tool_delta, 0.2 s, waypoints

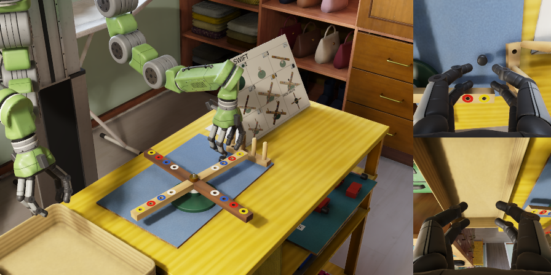R -377 819 1011, 27 94 -21, 61 0 79, 50, tips 18 -33 146, 18 33 147, -18 33 147, -18 -33 147. L 70 912 1416, 0 100 0, 74 0 68, 34, tips 19 25 146, 18 -25 146, -18 -25 146, -18 25 147. Base. Camera 987, 0 53 85, 100 -1 0

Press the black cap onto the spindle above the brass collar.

R500500500500500500499t500500500i500500500m500500500r500500500 L500500529500500500499t500500500i500500500m500500500r500500500 B500500500
